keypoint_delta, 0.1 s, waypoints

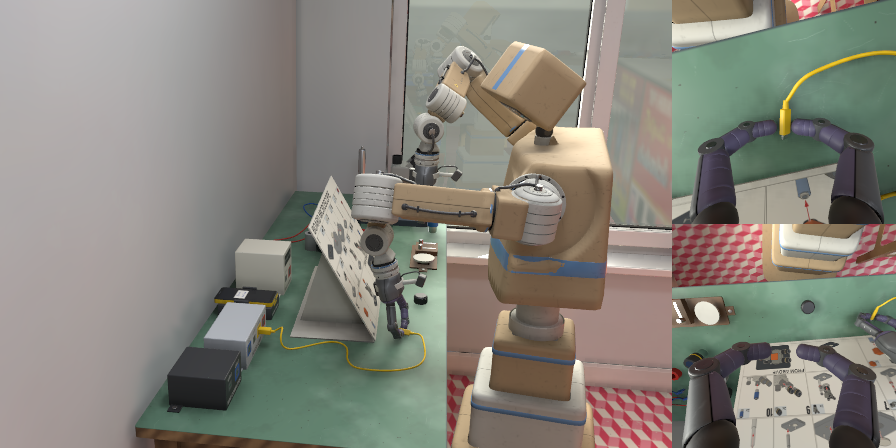R 226 593 1743, 0 100 0, -24 0 -97, 25, tips 0 -21 130, 0 21 130. L 164 786 1509, 28 96 -9, -31 0 -95, 15, tips 0 16 130, 0 -16 130. Base. Camera 785, 0 33 95, 100 -1 0

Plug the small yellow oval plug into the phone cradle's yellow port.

R500500500t500502500i500499500 L500500500496501497499500505t500500500i500499501 B500500500
